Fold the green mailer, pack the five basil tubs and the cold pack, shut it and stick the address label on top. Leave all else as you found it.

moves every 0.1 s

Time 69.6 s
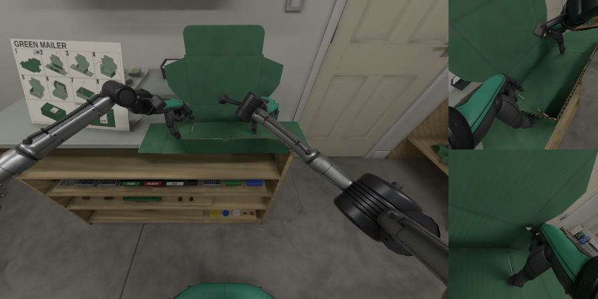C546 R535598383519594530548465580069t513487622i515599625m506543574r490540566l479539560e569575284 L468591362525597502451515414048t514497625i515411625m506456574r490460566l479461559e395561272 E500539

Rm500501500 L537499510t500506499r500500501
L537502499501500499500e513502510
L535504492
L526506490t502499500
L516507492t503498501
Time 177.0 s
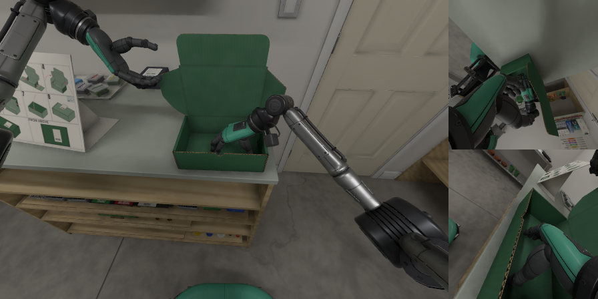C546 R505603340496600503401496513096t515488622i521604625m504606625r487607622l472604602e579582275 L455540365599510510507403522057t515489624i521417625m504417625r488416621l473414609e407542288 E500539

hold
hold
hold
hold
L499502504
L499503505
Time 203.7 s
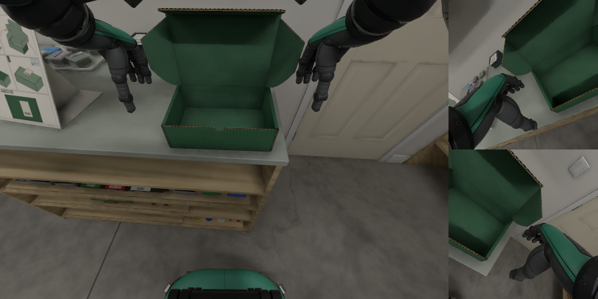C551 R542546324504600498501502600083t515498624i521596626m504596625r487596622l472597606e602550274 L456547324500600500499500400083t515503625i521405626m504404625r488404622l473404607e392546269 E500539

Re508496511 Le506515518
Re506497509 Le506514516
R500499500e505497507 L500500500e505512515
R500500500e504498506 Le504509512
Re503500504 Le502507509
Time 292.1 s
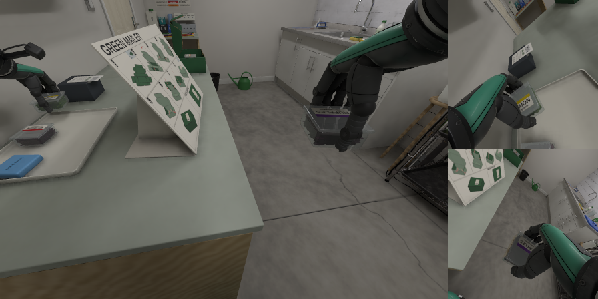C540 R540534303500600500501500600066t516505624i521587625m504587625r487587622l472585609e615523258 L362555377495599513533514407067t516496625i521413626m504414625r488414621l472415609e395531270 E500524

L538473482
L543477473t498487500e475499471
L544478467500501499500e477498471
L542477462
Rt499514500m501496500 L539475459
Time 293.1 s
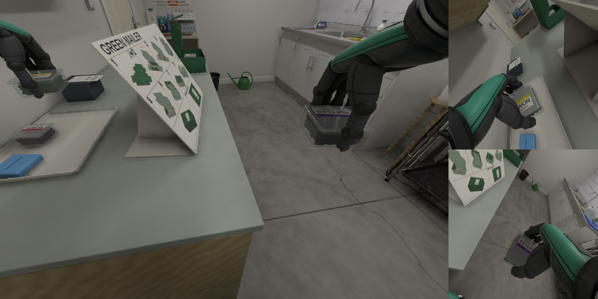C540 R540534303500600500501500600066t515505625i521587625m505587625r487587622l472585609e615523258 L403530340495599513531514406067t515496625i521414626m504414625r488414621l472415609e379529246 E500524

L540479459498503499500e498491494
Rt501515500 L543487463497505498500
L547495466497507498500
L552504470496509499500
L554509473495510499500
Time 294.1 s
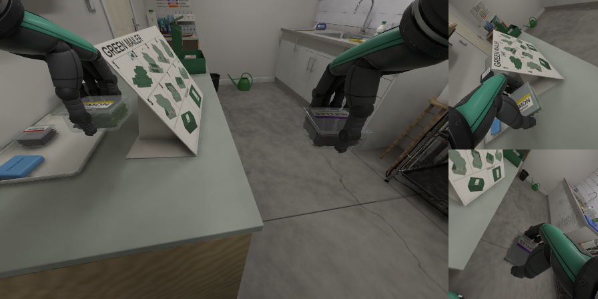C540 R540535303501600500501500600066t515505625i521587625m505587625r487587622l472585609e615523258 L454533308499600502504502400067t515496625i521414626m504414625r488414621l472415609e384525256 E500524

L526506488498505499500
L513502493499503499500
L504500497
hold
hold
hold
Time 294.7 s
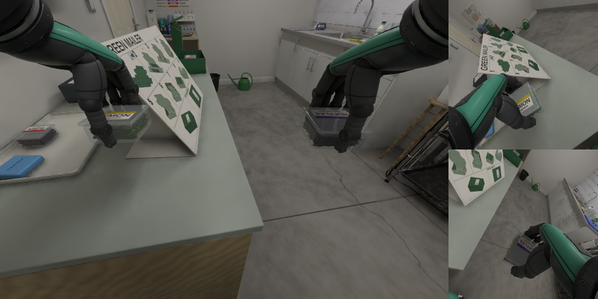C540 R540535303500600500501500600066t515505625i521587625m505587625r487587622l472585609e615523258 L460535305500600500500500400067t515496625i521414626m504414625r488414621l472415609e387525260 E500524

B499496503
B499489509
B498480515
B497473521
B495465527
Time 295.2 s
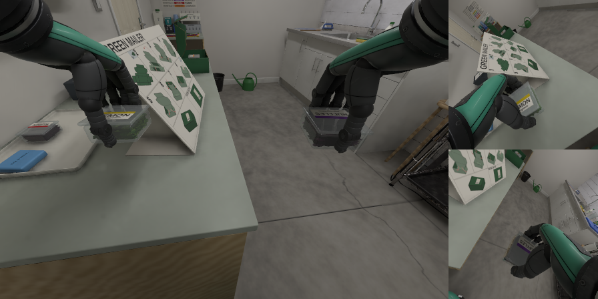C540 R540535303501600500501500600066t515505625i521587625m505587625r487587622l472585609e615523257 L460535305500600500500500400067t515496625i521414626m504414625r488414621l472415609e387525259 E500524

Rt502515500 B495459532
B495452537
B495447541
B494443544
B494440546
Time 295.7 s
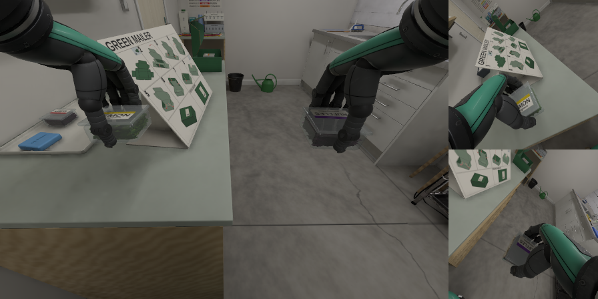C540 R540535303501600500501500600066t517505625i521587625m505587625r487587622l472585609e615523258 L460535305500600500500500400067t515496625i521414626m504414625r488414621l472415609e387525259 E500524

B494438548
B494437549
Rt499514499 B494438548
B494439547
B494442545
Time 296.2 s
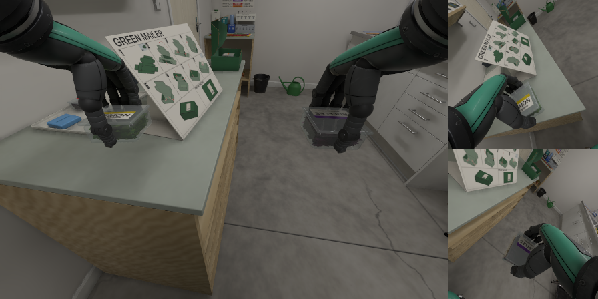C540 R540535303500600500501500600066t516505625i521587625m505587625r487587622l472585609e615523258 L460535305500600500500500400067t515496625i521414626m504414625r488414621l472415609e387525260 E500524

Li500505500m501504499r499503500 B494445542
B495450538
B495455534
B496462530
B496469524
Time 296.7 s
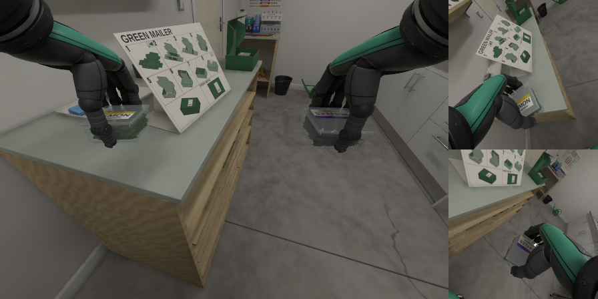C540 R540535303500600500501500600066t516505624i521587625m505587625r487587622l472585609e615523258 L460535305500600500500500400067t515496625i521414626m505414625r487414621l472415609e386525260 E500524

B497477518
B498485512
hold
B500496505
B501492511
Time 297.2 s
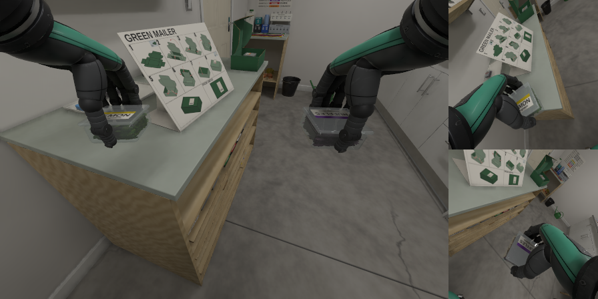C540 R540535303500600500501500600066t516505624i521587625m505587625r487587622l472585609e615523257 L460535305500600500500500400067t515496625i521414626m505414625r487414621l472415609e387525260 E500524

B503485521
B504478529
B505472538
B507466547
B508461555
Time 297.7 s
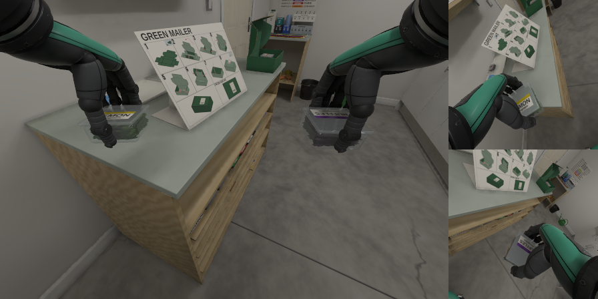C540 R540535303501600500501500600066t516505624i521587625m505587625r487587622l472585609e615523258 L460535305500600500500500400067t515496625i521414626m505414625r487414621l472415609e387525260 E500524

B509456562
B510451568
B512447574
B512445578
B513443581
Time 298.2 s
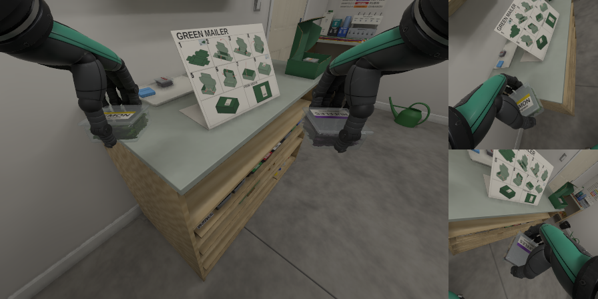C540 R540535303500600500501500600066t516505624i521587625m505587625r487587622l472585609e615523258 L460535305500600500500500400067t515496625i521414626m505414625r487414621l472415609e387525260 E500524

B513440583
B514439585
B514440585
B514441583
B513442581
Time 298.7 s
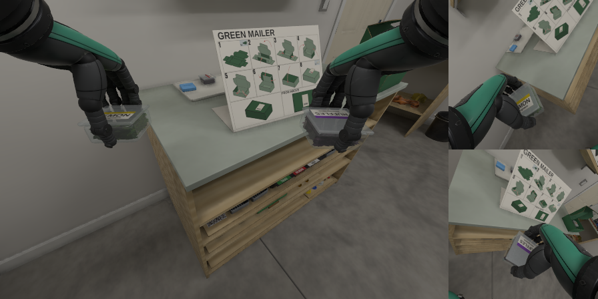C540 R540535303500600500501500600066t516505624i521587625m505587625r487587622l472585609e615523258 L460535305500600500500500400067t515496625i521414626m505414625r487414621l472415609e387525260 E500524

B512444578
B511447574
B510451569
B509455563
B508460556
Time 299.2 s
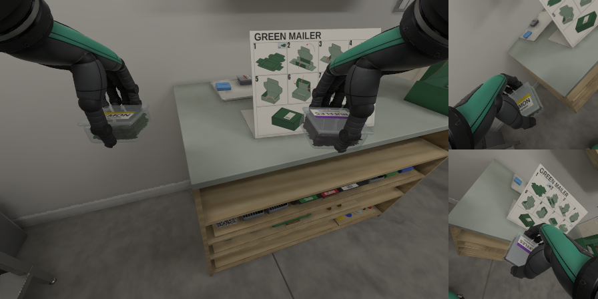C540 R540535303500600500501500600066t516505624i521587625m505587625r487587622l472585609e615523258 L460535305500600500500500400067t515496625i521414626m505414625r487414621l472415609e387525260 E500524

B507465548
B506471540
B504477532
B503484523
B501491513
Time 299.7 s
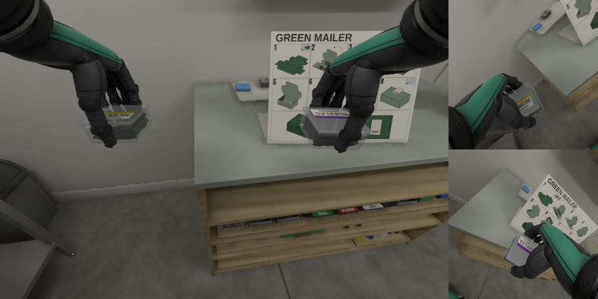C540 R540535303500600500501500600066t516505624i521587625m505587625r487587622l472585609e615523257 L460535305500600500500500400067t515496625i521414626m505414625r487414621l472415609e386525259 E500524

B500496504
B500496501
B501493500
B501489500
B501485500
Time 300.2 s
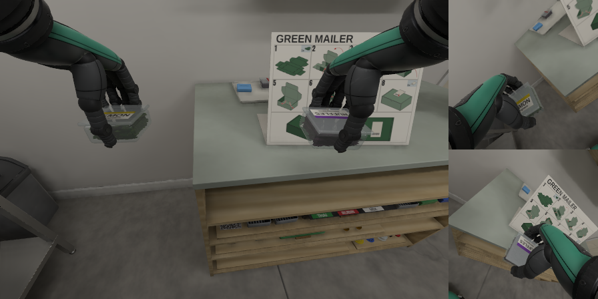C540 R540535303501600500501500600066t516505624i521587625m505587625r487587622l472585609e615523258 L460535305500600500500500400067t515496625i521414626m505414625r487414621l472415609e387525259 E500524

B501480502
B501475502
Lm499503500r501503500 B501471502
B501468502
B502464503
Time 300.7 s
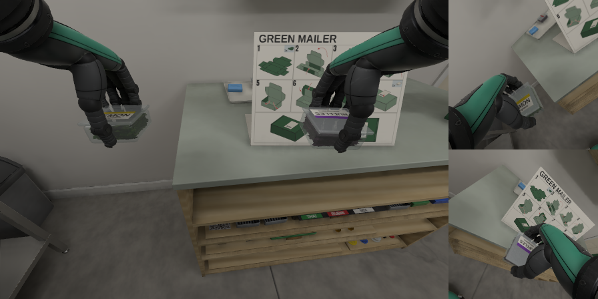C540 R540535303501600500501500600066t516505624i521587625m505587625r487587622l472585609e615523258 L460535305500600500500500400067t515496625i521414626m504414625r487414621l472415609e387525260 E500524

B502460503
B502456503
B502452503
B503448504
B503445504
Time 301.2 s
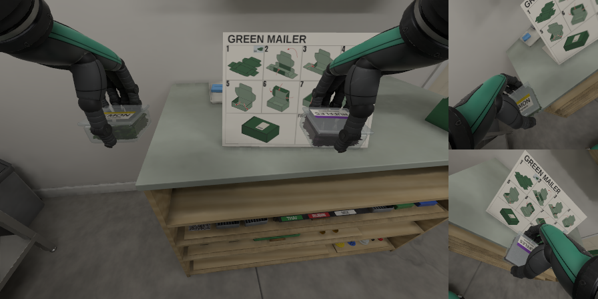C540 R540535303501600500501500600066t516505624i521587625m505587625r487587622l472585609e615523258 L460535305500600500500500400067t515496625i521414626m504414625r488414621l472415609e387525260 E500524

B503443505
B503440505
B503437505
B503435505
Rt501515500m499496499 B503433505
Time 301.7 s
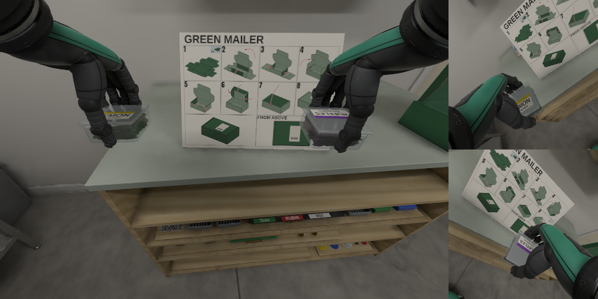C540 R540535303501600500501500600066t516505624i521587625m505587625r487587622l472585609e615523258 L460535305500600500500500400067t515496625i521414626m504414625r488414621l472415609e387525260 E500524

B504431505
B504429505
B504427505
B503426505
B504425506
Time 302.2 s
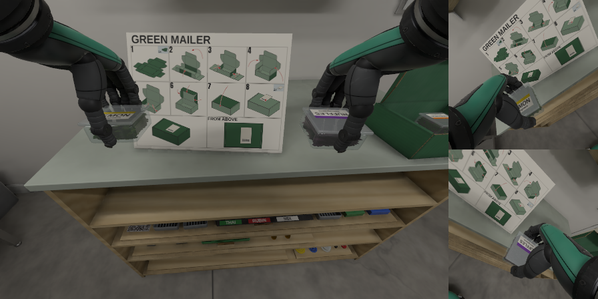C540 R540535303501600500501500600066t516505625i521587625m504587625r487587622l472585609e615523257 L460535305500600500500500400067t515496625i521414626m504414625r488414621l472415609e387525259 E500524

B504425506
B504424506
B504424505
B504424506
B504424506
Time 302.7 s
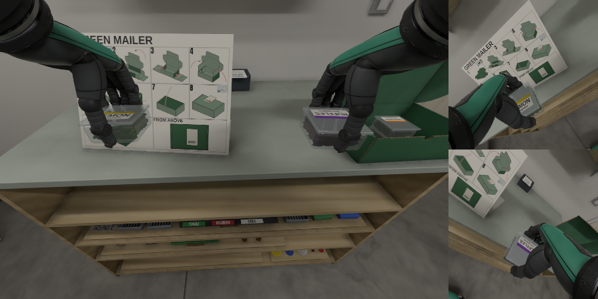C540 R540535303500600500501500600066t516505625i521587625m504587625r487587622l472585609e615523258 L460535305500600500500500400067t515496625i521414626m504414625r488414621l472415609e387525260 E500524

B504424506
Rt499515500r501498499 B504425505
B503426505
B503428505
B504429506
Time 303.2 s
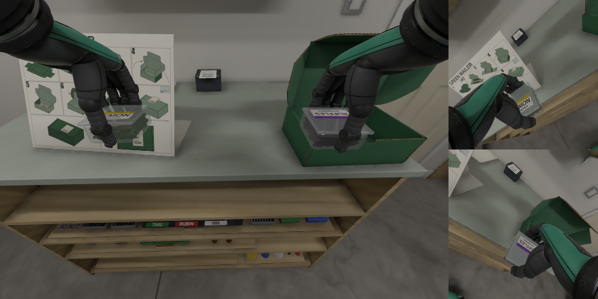C540 R540535303500600500501500600066t515505625i521587625m504587625r488586621l472585609e615523258 L460535305500600500500500400067t515496625i521414626m504414625r488414621l472415609e387525260 E500524

B504431505
B504433505
B503435505
B503437505
B503440504
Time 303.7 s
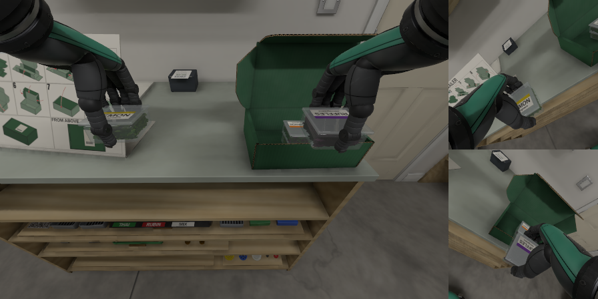C540 R540535303500600500501500600066t515505625i521587625m504587625r488586621l472585609e615523257 L460535305500600500500500400067t515496625i521414626m504414625r488414621l472415609e387525260 E500524

B503443504
Lm501504500 B503446504
B502450504
B502453504
B502456503
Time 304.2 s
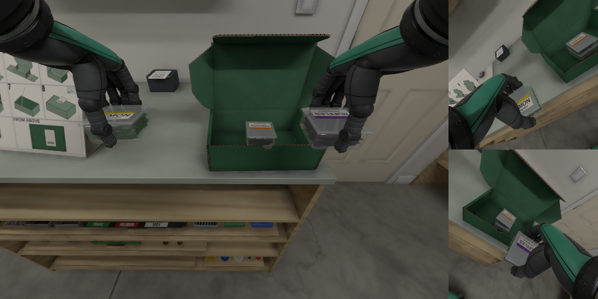C540 R540535303500600500501500600066t515505625i521587625m504587625r488586621l472585609e617523258 L460535305500600500500500400067t515496625i521414626m504414625r488414621l472415609e389525259 E500524

B502460503
B502464503
B502467503
B501471502
B501476501
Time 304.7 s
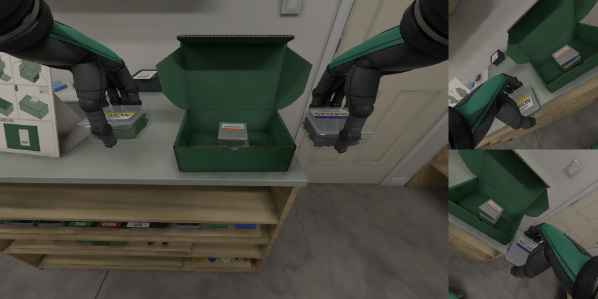C540 R540535303500600500501500600066t515505625i521587625m504587625r488586621l472585609e615523257 L460535305500600500500500400067t515496625i521414626m504414625r488414621l472415609e387525259 E500524

Rt501515499m501496500r499498500 B501481501
B501485501
B500489501
B500493501
hold
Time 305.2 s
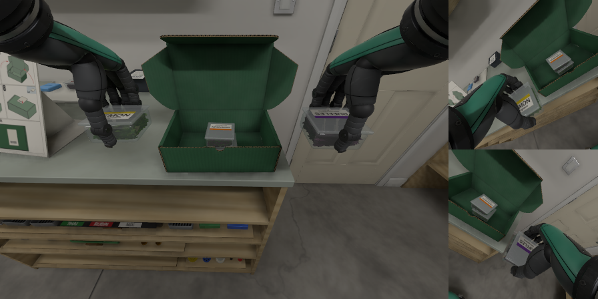C540 R540535303500600500501500600066t516505624i521587625m505587625r487586621l472585609e615523257 L460535305500600500500500400067t515496625i521414626m504414625r488414621l472415609e387525260 E500524

hold
hold
hold
hold
L502500501
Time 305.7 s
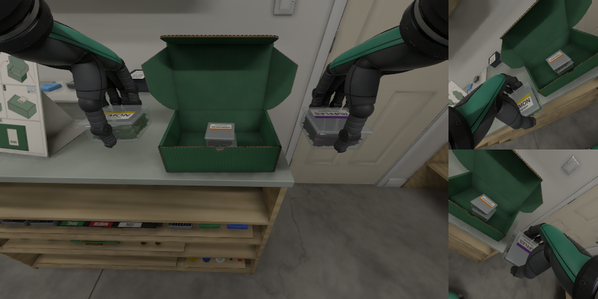C540 R540535303500600500501500600066t516505624i521587625m505587625r487586621l472585609e615523258 L460535305500600500500500400067t515496625i521414626m504414625r488414621l472415609e387525260 E500524

L506503507502500500500
L513508515504500500500
L522514527507500500500
L530517537508500500500
L532517545508500500500
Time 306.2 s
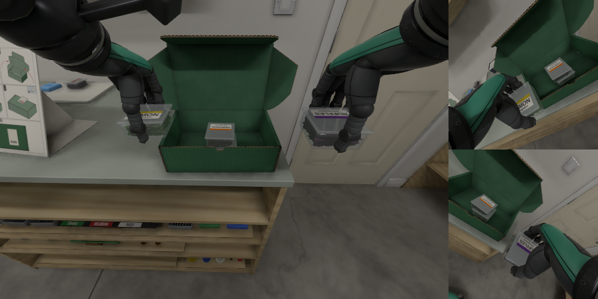C540 R540535303501600500501500600066t516505624i521587625m505587625r487586621l472585609e615523258 L469540316500600508500508400067t515496625i521414626m504414625r488414621l472415609e393527267 E500524

L530516548506500500500
L524518544e523506520
L517522537502500500500e518505514
L509527526
L504533514
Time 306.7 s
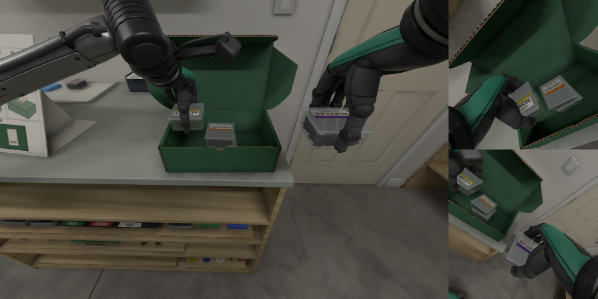C540 R540535303501600500501500600066t516505624i521587625m505587625r487586621l472585609e615523257 L480550337499599513500513401067t515496625i521414626m504414625r488414621l472415609e403530276 E500524

L500534506
L500531503
L500529502
L500525502t500486500r500503500
L499520501
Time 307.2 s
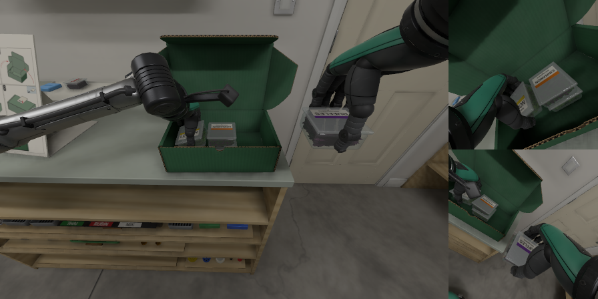C540 R540535303500600500501500600066t516505624i521587625m505587625r487586621l472585609e615523258 L480567339500599514500514401066t515495625i521414625m504414625r488414621l473416609e402538276 E500524

L500515500
L500509499
L500505499t500491500i500504500m500503499r500502500e499498499
Lt500497500i500502500m500501500r500501500
Lt500501500i500499500m500499500r500499500l500499500
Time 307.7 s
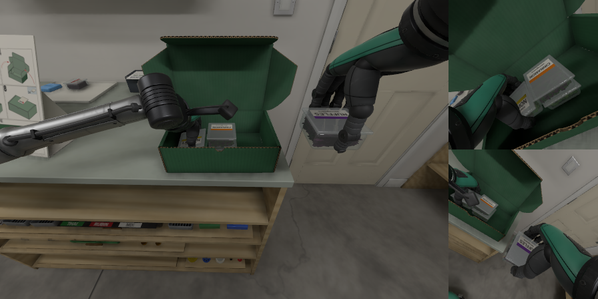C540 R540535304500600500501500600066t516505624i521587625m505587625r487586621l472585609e615523258 L480571339500599514500514401067t516496625i521413626m504413625r488413621l473416609e402539275 E500524

Rt499515500m499496500r501498500 Lt500501500
Lt500501500i500498500m500498500r500498500l500498500
Lt500502500i500498500m500497500r500497500
L500499500t500505500i500493500m500493500r500492500l500493499
Lt500506500i500493500m500493500r500492500l500490497
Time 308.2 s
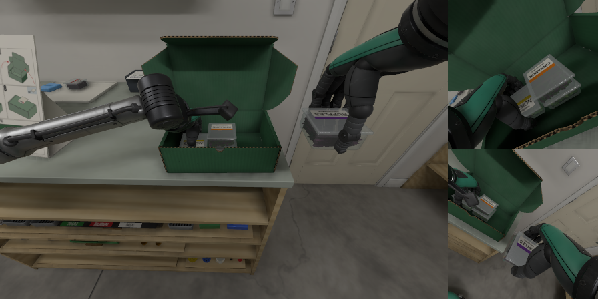C540 R540535303500600500501500600066t515505625i521587625m504587625r488587621l472585609e615523258 L480572339500599514500514401075t516499625i521409626m504409625r487409622l473412609e402539275 E500524

Lt499503500
Ll500496498
hold
hold
L500492500
L500483500
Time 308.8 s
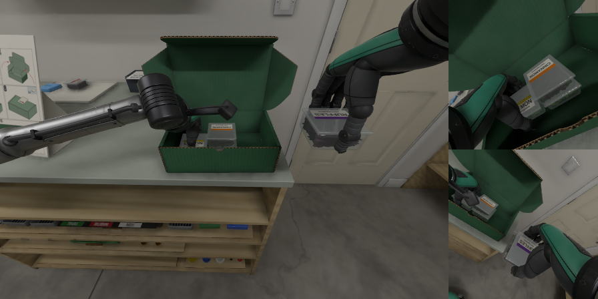C540 R540535303500600500501500600066t515505625i521587625m504587625r488587621l472585609e615523258 L480571339500599514500514401083t515503625i521404626m504404625r487403622l473407608e402539275 E500524

L500469498
L500459495
Rt501515500 L497453490498500500500
L493455482496500500500e496479497
R499500501 L485464470493500500500
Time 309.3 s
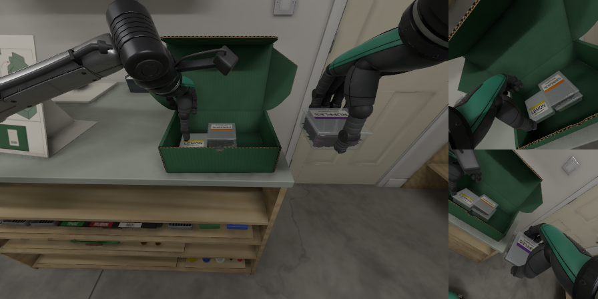C540 R540535303500600500501500600066t515505625i521587625m504587625r488586621l472585609e615523258 L479551335500599511500511401083t515502625i521404626m504404625r487403622l473407608e402531276 E500524

R496501504 L479473461491500500500
R487505513 L475479457492500500500
R478510523 L473481456494501500500
R470514534 L474481458
R466516541 L477481462498500500500e480492477
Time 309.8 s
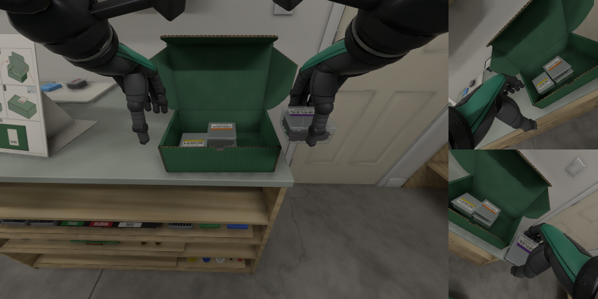C540 R532538313501600499501501600066t516505625i521587625m504587625r488586621l472585609e608524266 L467539313500600501499501400083t515502625i521404626m504404625r487403621l473407608e392527266 E500524

R465516545501500501500 L483485472e486492482
R467514547 L489491482
R474516543 L494496491
R480521535501500500500
R489527523e490508507
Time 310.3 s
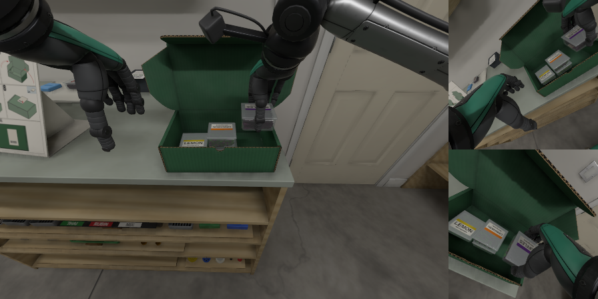C540 R517548335500600499501501600066t516505625i521587625m504587625r488586621l472585609e593526279 L461534304500600500499500400083t515502625i521404626m504404625r487403621l473407608e387525260 E500524

R495532513e499511502
R500533506e504513499
R500531502
R500528501m501496499r499498501
R500525501 L500500500
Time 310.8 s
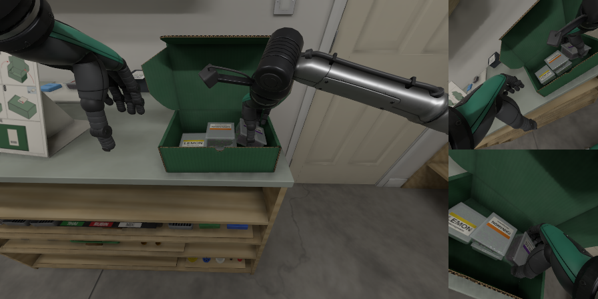C540 R515564339500600500501500600066t516505625i521587625m504587625r488586621l472585609e593532279 L461534304500600500499500400083t515502625i521404626m504404625r487403621l473407608e387525260 E500524

R500519501
R500514500
R500510499
R501511500t500511500i500494500m500497500r500499500
Rt500504500i500498500m500499500
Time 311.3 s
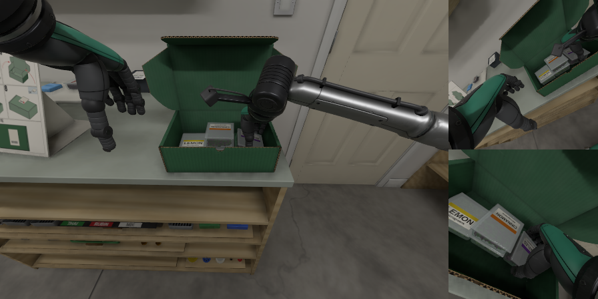C540 R515571339500600500500500600066t516505625i521587625m504587625r487586622l473586609e593536279 L461535304500600500499500400083t515502625i521404626m504404625r487403621l473407608e387525260 E500524

Rt500499500i500501500m500501500r500501500l500501500
Rt500499500r500502500
Rt500498500i500502500m500502500r500503500l500502500
Rt500498500i500502500m500503500r500503500l500503500
Rt500494500i500507500m500507500r500507500l500506499
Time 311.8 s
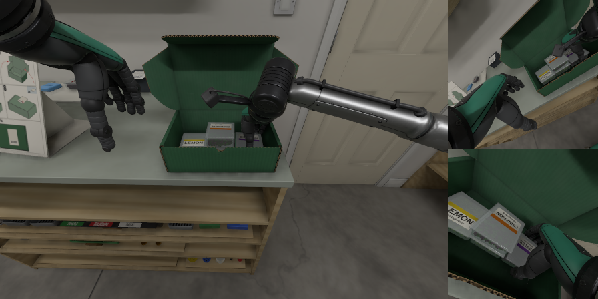C540 R516571339500600500501500600072t516502625i521589625m504589625r487589622l473589609e594536279 L461534304500600500499500400083t515502625i521404626m504404625r487403621l473407608e387525260 E500524

Ri500507500m500507500r500507500l499509497
Rt500497500l499508497
Rm500502501r501502499l499505498
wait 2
Rr500501500
hold
R500499499
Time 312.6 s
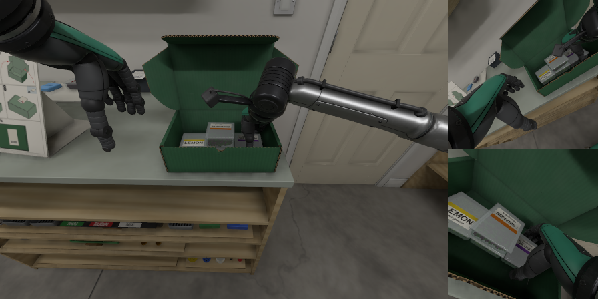C540 R516571339500600500501500600083t515498625i521596625m504596626r488597621l472598606e594536279 L461534304500600500499500400083t515502625i521404626m504404625r487403621l473407608e387525260 E500524

hold
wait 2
R501494500
R501486500
R500472499l500499500
R500462496e498482501
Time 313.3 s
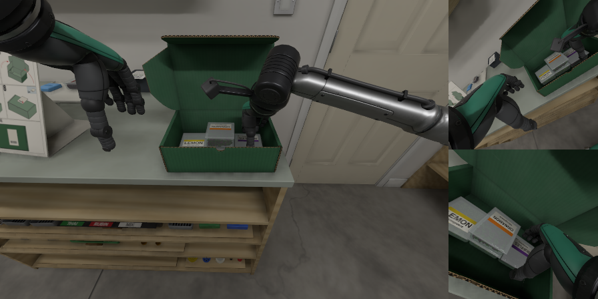C540 R516565339500600500501500600083t515498625i521596625m504596626r488597621l472597606e593534279 L461534304500600500499500400083t515502625i521404626m504404625r487403621l473407608e387525260 E500524

R504456490e501478498
R509456483
R517462472
R526472462
R533478456
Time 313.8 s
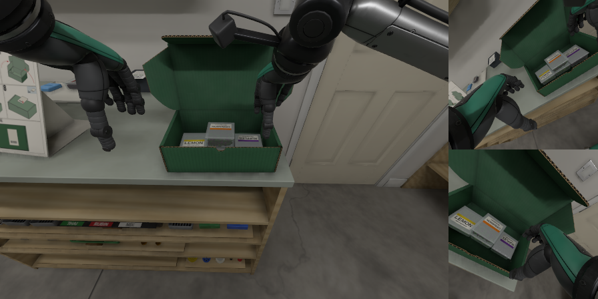C540 R523545327500600501501499600083t515498625i521596625m504596626r488597621l472597606e600526274 L461535304500600500499500400083t515502625i521404626m504404625r487403621l473407608e387525260 E500524

R536480454e534494469
R535481455
R532481459
R525485469
R517490479
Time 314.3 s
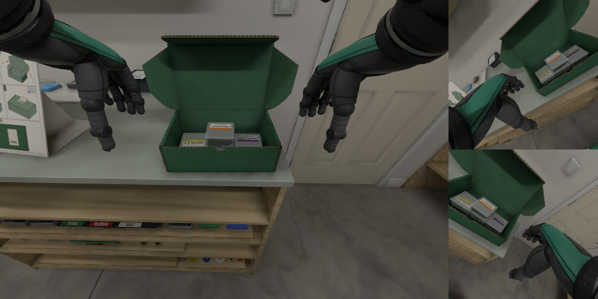C540 R539536306500600501500499600083t515498625i521596625m504596626r487597621l472597606e614524259 L461534304500600500499500400083t515502625i521404626m504404625r487403621l473407608e387525260 E500524

R509495489
hold
hold
hold
hold
